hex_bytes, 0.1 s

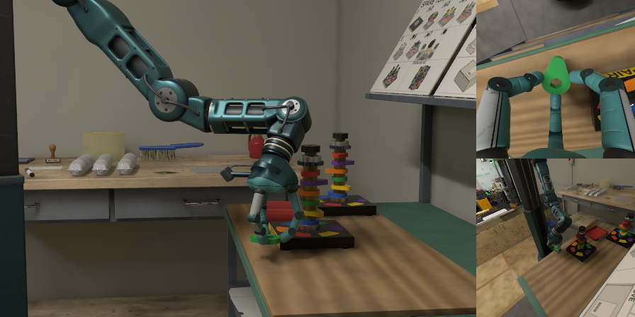R 68 306 1212, 0 100 0, 64 0 77, 38, tips 0 -29 152, 27 16 152, -20 11 151. Base. Camera 1250, 0 13 99, 100 0 0

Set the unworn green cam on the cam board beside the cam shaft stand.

7FC8138768008076E5D6F800800800800800800800800800800800800
